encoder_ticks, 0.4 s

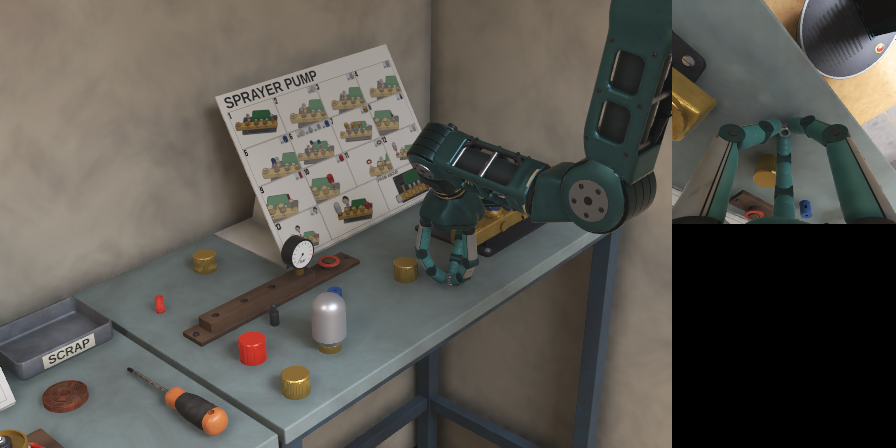R joints -3 1 93 -38 -82 -105, 408 -49 17, 0 0 -100, -34 94 0, 10, tips 0 -12 152, 12 7 152, -12 7 152. Torso joints 811. Base. Camera -405 896 707, 68 -59 -44, -67 -74 -3
2011,2057,3108,1611,1113,850,10,0,-12,152,12,7,152,-12,7,152,811,0,0,2048

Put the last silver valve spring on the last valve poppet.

2049,2065,3206,1623,1049,760,0,0,-4,148,2,1,146,-2,1,147,811,0,0,2048
